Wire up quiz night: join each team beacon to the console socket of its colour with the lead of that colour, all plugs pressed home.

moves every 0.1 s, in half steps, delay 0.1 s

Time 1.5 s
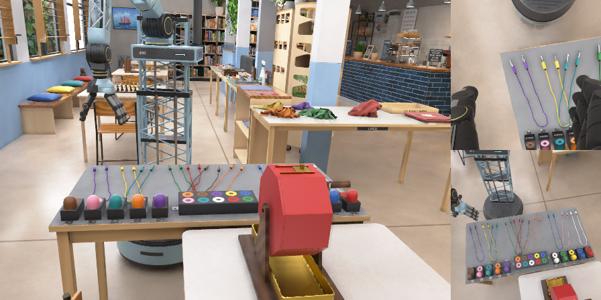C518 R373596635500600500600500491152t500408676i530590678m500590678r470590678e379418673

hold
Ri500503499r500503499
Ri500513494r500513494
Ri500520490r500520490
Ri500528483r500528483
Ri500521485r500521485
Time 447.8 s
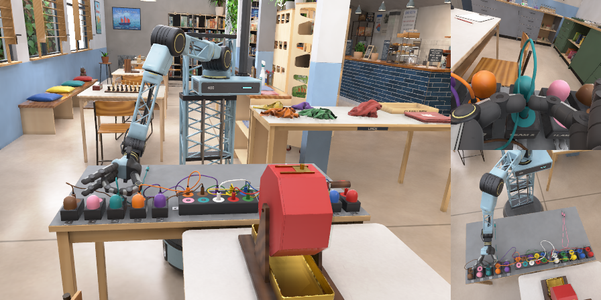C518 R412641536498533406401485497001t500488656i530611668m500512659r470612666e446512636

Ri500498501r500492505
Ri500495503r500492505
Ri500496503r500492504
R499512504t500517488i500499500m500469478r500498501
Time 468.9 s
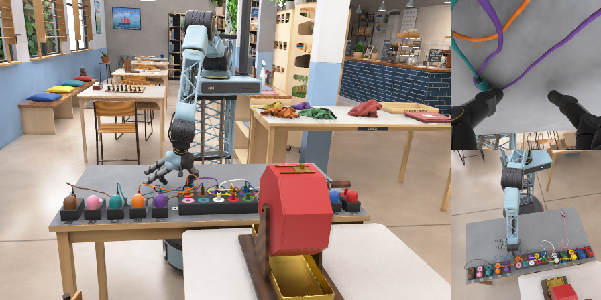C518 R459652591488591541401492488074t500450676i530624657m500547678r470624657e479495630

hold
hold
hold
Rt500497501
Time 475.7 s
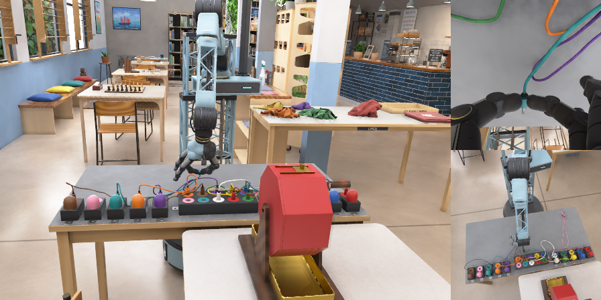C518 R483642594494593536400496494006t500482658i530595676m500511660r470594676e488483634

R511502515501530498500
R511500512501524498500
R511502512501526498500
R512502513503530497500
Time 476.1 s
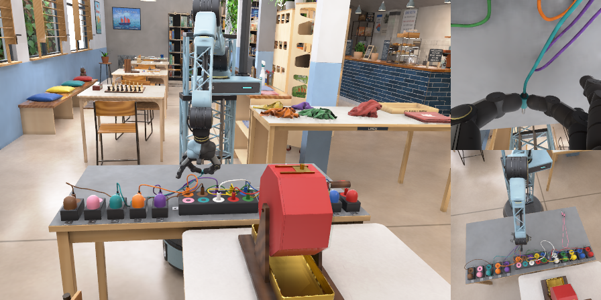C518 R485642596503593537401497514006t500482658i530595677m500511660r470594676e486482635

R515502516503534497500
R518502516504532498500e479498503
R514500515504526498500e482498503
R511502512504522498500
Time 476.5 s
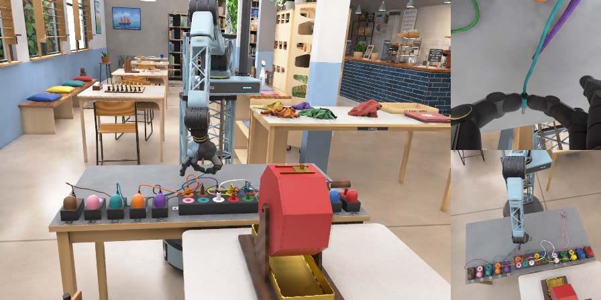C518 R489642600513592537407498538006t500482658i530595677m500511660r470594676e482481635

R514502515504526498500
R520502520504530498500
R518502518504528498500
R515502516504522498500
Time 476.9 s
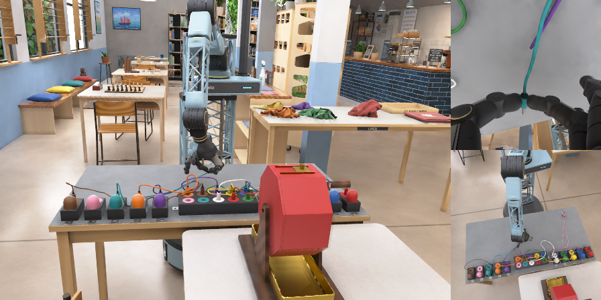C518 R493643603521591537416498555006t500482658i530595677m500511660r470594676e480480636

R520502517507522498500
R526500525507524498500
R534500532507524498500
R535500533504518498500
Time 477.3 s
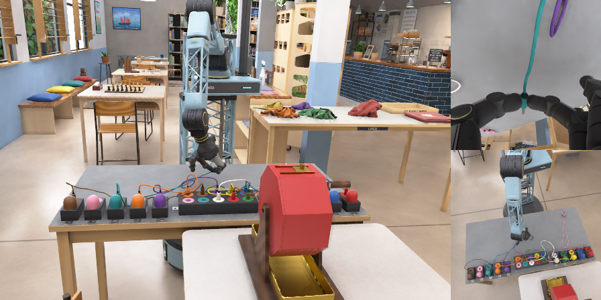C518 R498643607528589537426496567006t500482658i530595677m500511660r470594676e480480636

R526500522503510500500
hold
hold
hold
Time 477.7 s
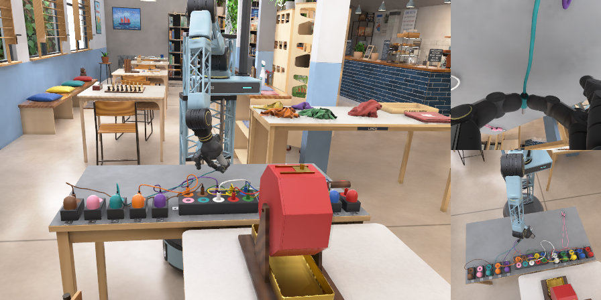C518 R501643610530588536429495571006t500482658i530595677m500511660r470594676e481479637

R496476480492500503500
R492454457482498508500
R488436440471496509500e506434536
R488440437466496505500e489436541
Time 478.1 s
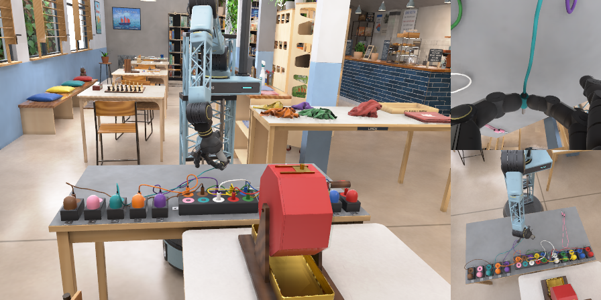C518 R500637604526592529429498570006t500482658i530595677m500511660r470594676e482474639

R487452444466498500500e475446539
R488466456469498497500
R493480468474498493500
R492484472477498493500
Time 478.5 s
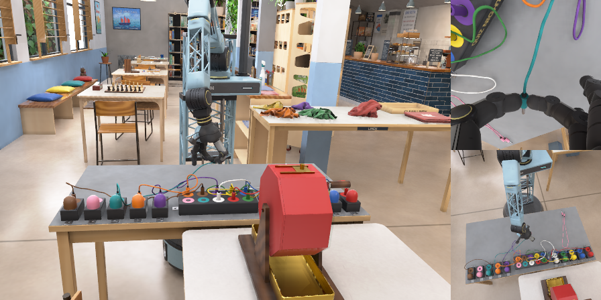C518 R498628593526596507427515567006t500482658i530595677m500511660r470594676e476462647

R493482468473498495500
R493478459466496497500
R490476457464494498500
R488476456465494501500
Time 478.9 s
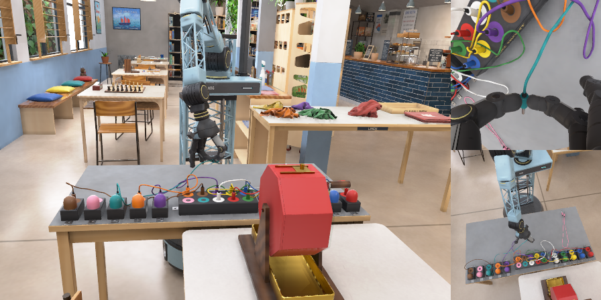C518 R496624585528595487426530560006t500482658i530595677m500511660r470594676e466459652

R492480464469494502500
R497484473476496503500
R495486472476496506500
R493482462472496511500
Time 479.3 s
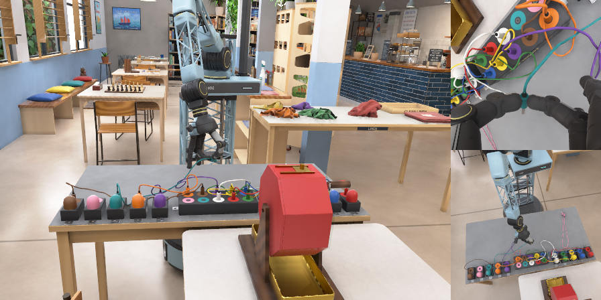C518 R494620577526592470423538551006t500482658i530595677m500511660r470594676e459458656

R494478458467496517500
R494476458466498521500
R496478462472500521500
R496482468477502520500
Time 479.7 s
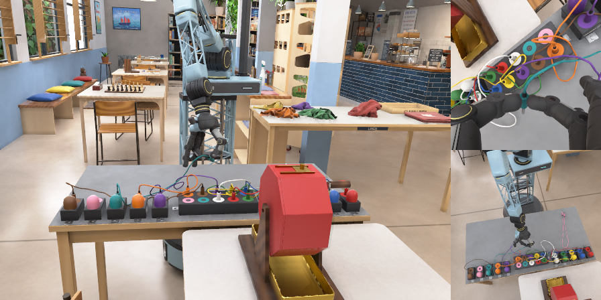C518 R492616569515586452417537541006t500482658i530595677m500511660r470594676e461456656

R498486472480504520500
R497488473483504520500
R498486469482506524500e577494484
R497482463478508529500e589498482
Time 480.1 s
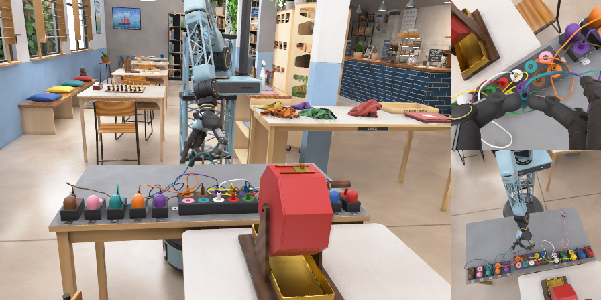C518 R491613562502581441413530539006t500482658i530595677m500511660r470594676e473455654

R499482462477512533500e599504480
R497482461480514533500
R496484465482514530500
R496486470485514527500
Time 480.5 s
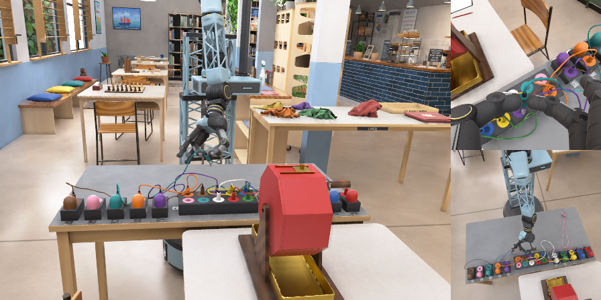C518 R490609554481570432411517542006t500482658i530595677m500511660r470594676e492456650

R498490477488514524500
R500494479489512522500
R501504472488514524500
R499518465484516528500
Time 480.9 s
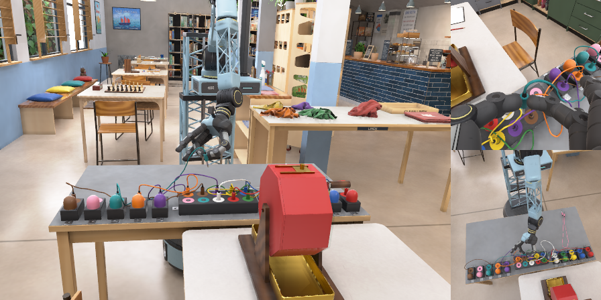C518 R489607550467562429412508548006t500482658i530595677m500511660r470594676e503459648

R502546464482514527500
R503568469483510523500
R500582476486506517500
R503582481490502512500
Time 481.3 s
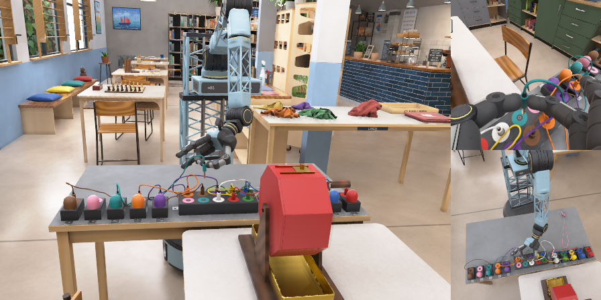C518 R488619543451546426417498555006t500482658i530595677m500511660r470594676e517480637

R503574487492500509500
R502560491493500505500
R501536496
R501514498
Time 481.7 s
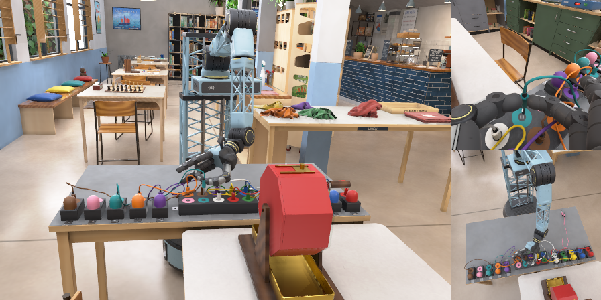C518 R489631540448541425417497555006t500482658i530595677m500511660r470594676e520494632

hold
hold
hold
R498510499500500503500t500507496i500502498m500488493r500503499
R498520499t500515492i500506497m500477485r500507497
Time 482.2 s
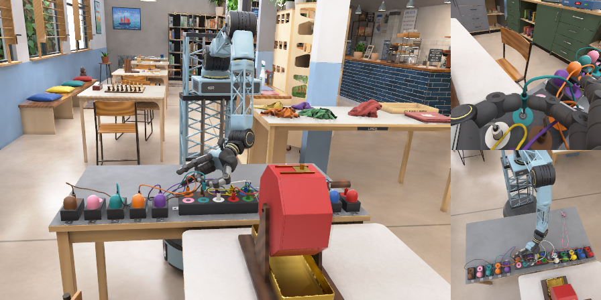C518 R489631540449541425417497555006t500482658i530595677m500511660r470594676e520494632

R500528500t500522485m500467473r500506498
R498528499t500524483i500501499m500464470r500501500
R496530502t500525482i500497501m500464470r500497502
R496532502t500526482i500496502m500464470r500496502
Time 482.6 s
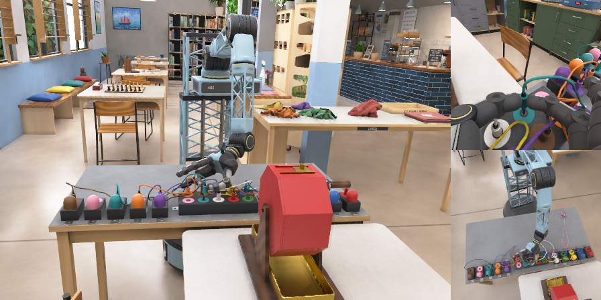C518 R489635540448541425417497556005t500482659i530599674m500510660r470600674e521499630

R497526503r500496502
Ri500498501
hold
hold
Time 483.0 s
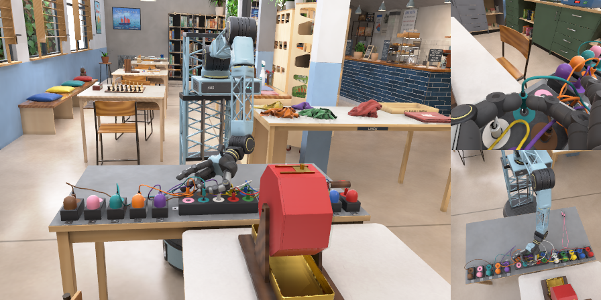C518 R489636540448541425417498556005t500482659i530595676m500510660r470596676e521500630

hold
R499512504m500464471
R499506504t500522485i500505498m500470478r500505497
Rt500511493i500518490m500488491r500517491
R497504503503498503500t500500498i500522487m500505499r500521488
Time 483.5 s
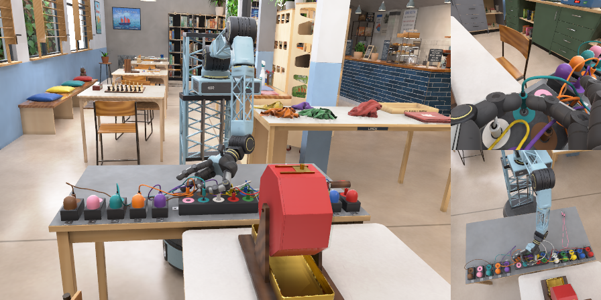C518 R489636540448541425417497556005t500481660i530596676m500510660r470596676e521499630

R496498502511502502500t500498499i500520486m500509500r500519488
R496494499521506497500t500497499i500515489m500510501
R497490497527508497500m500509501r500506495
R497488497528508495500t500499499m500506501r500505496
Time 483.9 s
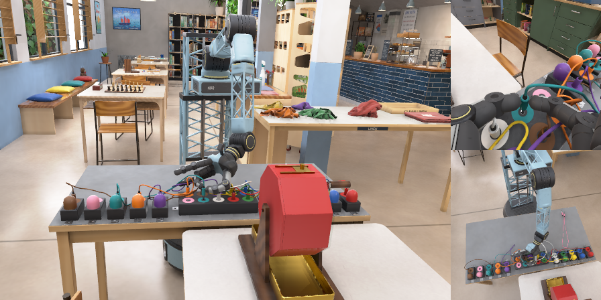C518 R488636539446548431419493559016t500479658i530622659m500518660r470618663e519495631

R498486496529510494500r500505496
R498484493526510494500r500505495
R498490496518506497500m500500501r500503497
Rt500501500r500504497
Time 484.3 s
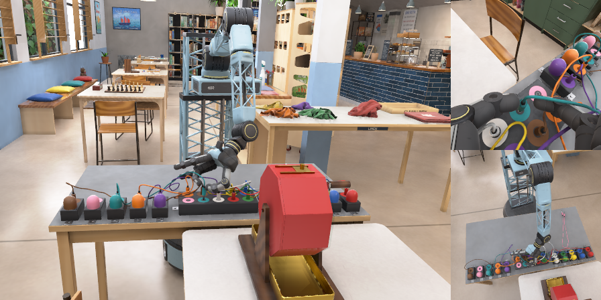C518 R488634539444561444422486562020t500479657i530625657m500522660r470622660e517490633

Rm500499500r500505496
Rt500501501m500499500r500503497
Rm500498500
R501504498t500502501m500496500
